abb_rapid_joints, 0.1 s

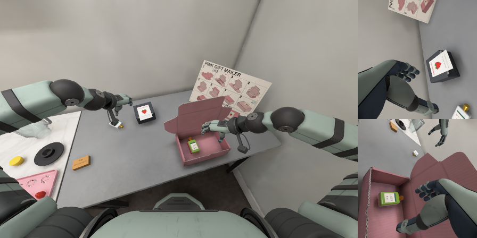R joints 113 68 73 133 45 -4 -82, 399 -148 977, 4 7 -100, 49 87 8, 69, tips 12 -1 105, 18 80 105, 3 80 105, -11 81 102. L joints 133 57 54 117 53 13 -76, 527 270 1022, 23 33 -91, -82 57 0, 69, tips 12 2 105, 18 -79 106, 3 -80 105, -11 -81 102. Torso joints 727. Base. Head 0 52. Camera 129 0 1453, 61 0 -79, 0 -100 0
T_ROB_R: MoveAbsJ [113.1,68.2,72.6,133.1,45.4,-4.2,-81.6], vmax, fine, tool0;
T_ROB_R: g_MoveTo 68.7;
T_ROB_R: Set_thumb [12.2,-1.4,104.8];
T_ROB_R: Set_index [18.1,79.7,105.5];
T_ROB_R: Set_middle [3.2,80.2,104.9];
T_ROB_R: Set_ring [-10.8,80.5,102.1];
T_ROB_L: MoveAbsJ [133.4,56.9,53.6,117.2,53.0,12.9,-76.5], vmax, fine, tool0;
T_ROB_L: g_MoveTo 68.9;
T_ROB_L: Set_thumb [12.4,1.6,104.7];
T_ROB_L: Set_index [17.8,-79.4,105.5];
T_ROB_L: Set_middle [3.2,-80.5,105.0];
T_ROB_L: Set_ring [-10.6,-80.9,101.9];
Set_torso [727.0];
Set_base [0.0,0.0,0.0];
Set_head [0.0,52.0];

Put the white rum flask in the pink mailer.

T_ROB_R: g_MoveTo 69.1;
T_ROB_R: Set_thumb [12.2,-1.3,104.8];
T_ROB_R: Set_index [18.4,80.0,105.6];
T_ROB_R: Set_middle [3.8,80.6,105.0];
T_ROB_R: Set_ring [-10.7,80.5,102.1];
T_ROB_L: MoveAbsJ [129.1,59.4,50.3,111.2,47.4,15.0,-82.7], vmax, fine, tool0;
T_ROB_L: g_MoveTo 69.2;
T_ROB_L: Set_thumb [12.4,1.5,104.7];
T_ROB_L: Set_index [17.8,-79.6,105.5];
T_ROB_L: Set_middle [3.2,-80.5,105.1];
T_ROB_L: Set_ring [-10.7,-80.8,101.8];
Set_base [-0.2,-0.3,0.0];
